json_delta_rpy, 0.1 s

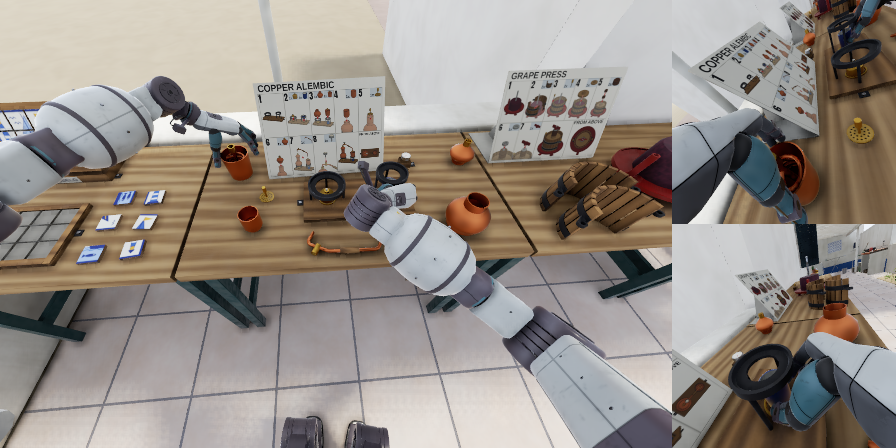R 741 -119 53, 70 12 -71, 16 -99 0, 22, tips 22 29 153, 22 86 155, 9 55 79. L 841 408 80, -1 0 -100, -63 77 1, 112, tips 22 8 154, 33 -124 155, 9 -124 154. Base. Head 5 55. Camera 200 7 624, 58 5 -82, 9 -100 0

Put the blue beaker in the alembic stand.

{"right": {"position": {"x": 1.7, "y": -0.1, "z": -3.1}, "grip": 0.06}}
